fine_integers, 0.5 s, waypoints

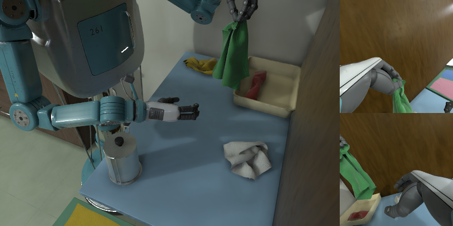R 453 -7 1046, 2 93 -36, 100 2 9, 56, tips 15 11 124, 21 82 125, 4 83 125. L 495 160 1272, 29 -55 -79, -93 3 -36, 0, tips 16 -45 122, 21 -57 125, 4 -54 123. Base. Camera 791 -495 1582, -45 55 -70, 77 63 0
45256,-661,104583,-14334,-15550,-10823,5619,1471,1125,12415,2121,8225,12530,369,8264,12533,49475,15976,127156,18583,-21462,9562,0,1641,-4472,12178,2133,-5665,12489,440,-5404,12341,0,0,0

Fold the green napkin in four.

45247,-657,108069,-14334,-15549,-10819,5644,1478,1099,12414,2117,8203,12531,374,8240,12537,49569,15963,130687,18577,-21461,9583,0,1846,-6209,11361,1997,-4065,11784,487,-5028,12120,2,6,4
